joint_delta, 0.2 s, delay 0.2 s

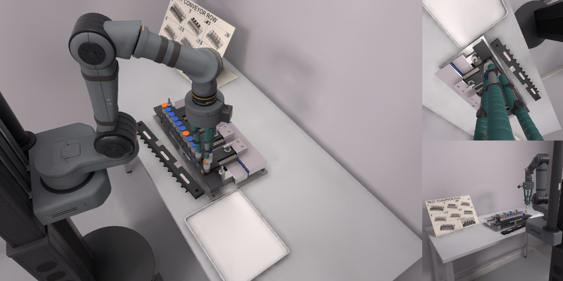R joints 6 13 -4 120 -21 75 32, 447 -96 1010, 1 -1 -100, -95 -31 -1, 26. Torso joints 709. Base. Camera 209 -660 1746, 27 60 -75, 92 -40 1

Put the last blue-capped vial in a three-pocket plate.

R448497489539515471563497
